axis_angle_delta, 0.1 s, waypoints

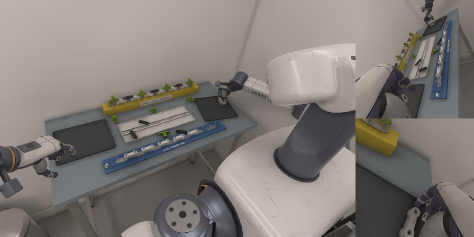R 656 -421 23, 0 0 -100, 94 -34 0, 44, tips 15 6 124, 15 87 125, 6 44 75, -10 40 66, -21 39 60. L 420 410 201, 13 -22 -97, -49 84 -26, 34, tips 15 -13 124, 15 -80 125, 7 -43 74, -10 -40 66, -22 -39 60. Base. Camera -21 321 712, 62 -41 -67, -49 -87 8

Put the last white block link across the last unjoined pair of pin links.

right position: 0.0 0.0 0.1; gripper: 3.7; thumb: 0.0 0.5 0.0; index: 0.0 -0.6 0.0; middle: -0.1 0.0 0.0; little: 0.0 0.0 0.0
left position: 0.0 0.0 0.0; gripper: 3.4; thumb: -0.1 0.1 0.0; index: 0.0 0.0 0.0; middle: 0.0 0.0 0.0; ring: 0.0 0.0 0.0; little: 0.1 -0.1 -0.1
base: 0.0 0.1 0.0
